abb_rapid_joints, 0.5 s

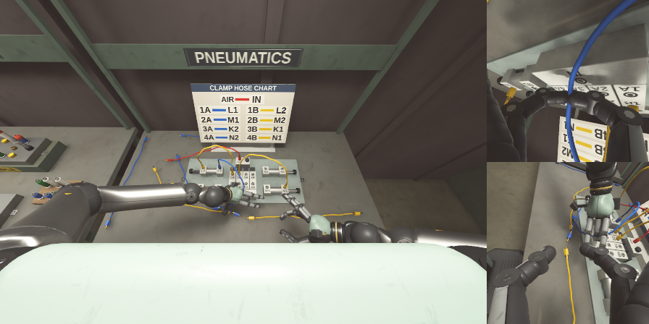R joints 49 87 -119 133 4 13 90, 245 -146 214, 22 86 -46, 92 -3 39, 30, tips 0 -24 145, 23 103 129, 0 23 147, -23 102 129. L joints 42 39 -96 108 -11 -38 -9, 426 -4 74, 39 -48 -78, 58 79 -20, 0, tips 0 9 128, 23 -96 135, 0 -6 129, -23 -96 134. Torso joints 925. Base. Head 0 57. Camera 123 -1 818, 54 0 -84, 0 -100 0
T_ROB_R: MoveAbsJ [49.0,86.7,-118.7,133.0,4.3,13.1,90.2], vmax, fine, tool0;
T_ROB_R: g_MoveTo 29.5;
T_ROB_R: Set_thumb [0.0,-24.4,144.7];
T_ROB_R: Set_index [23.0,102.5,129.0];
T_ROB_R: Set_middle [0.0,22.8,146.8];
T_ROB_R: Set_ring [-23.0,102.4,129.0];
T_ROB_L: MoveAbsJ [42.5,38.9,-95.6,108.0,-10.7,-38.3,-9.0], vmax, fine, tool0;
T_ROB_L: g_MoveTo 0.0;
T_ROB_L: Set_thumb [0.0,9.1,127.7];
T_ROB_L: Set_index [23.0,-96.2,134.6];
T_ROB_L: Set_middle [0.0,-5.8,128.8];
T_ROB_L: Set_ring [-23.0,-96.2,134.1];
Set_torso [924.7];
Set_base [0.0,0.0,0.0];
Set_head [0.0,57.2];

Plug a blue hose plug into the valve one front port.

T_ROB_R: g_MoveTo 29.7;
T_ROB_R: Set_thumb [0.0,-24.3,145.0];
T_ROB_R: Set_index [23.0,102.4,129.1];
T_ROB_R: Set_middle [0.0,23.2,146.0];
T_ROB_R: Set_ring [-23.0,102.5,128.9];
T_ROB_L: MoveAbsJ [43.3,39.9,-94.2,113.0,-14.0,-42.0,-6.3], vmax, fine, tool0;
T_ROB_L: Set_thumb [0.0,-8.9,114.7];
T_ROB_L: Set_index [23.0,-87.6,140.8];
T_ROB_L: Set_middle [0.0,21.3,106.4];
T_ROB_L: Set_ring [-23.0,-83.2,141.9];
Set_base [0.1,0.1,0.0];
